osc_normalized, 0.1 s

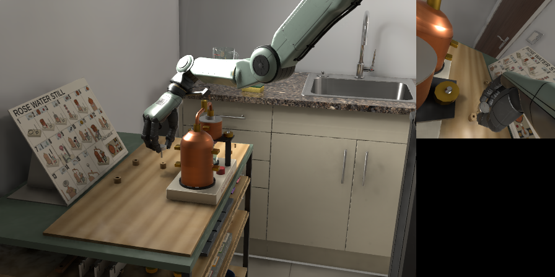R 648 -197 948, 3 3 -100, 57 82 4, 24, tips 19 34 149, 31 77 150, 8 77 149, -14 51 68. Base. Camera 137 1228 1504, 23 -91 -33, -97 -25 1

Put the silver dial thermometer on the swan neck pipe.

[0.012, 0.043, 0.125, 0.000, 0.000, 0.000, 0.85, 0.001, 0.007, -0.002, 0.000, 0.000, 0.000, 0.000, 0.000, 0.000, 0.000, 0.000, 0.000, 0.000, 0.000, 0.000]
